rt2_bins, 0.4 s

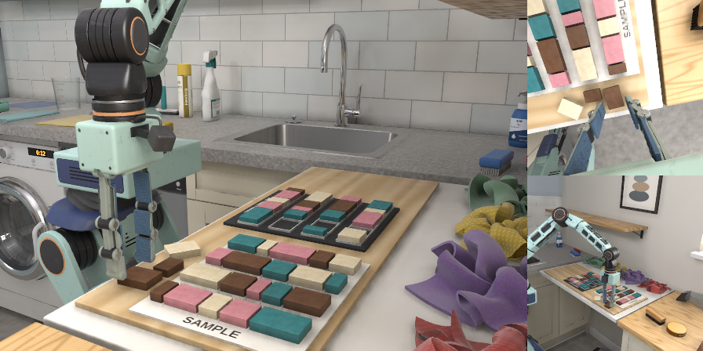R 377 -398 47, 1 0 -100, 5 -100 0, 47. Base. Camera 827 -864 325, -45 85 -26, 88 47 0

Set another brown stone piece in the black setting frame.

0 128 128 120 128 128 128 168 128 128 128
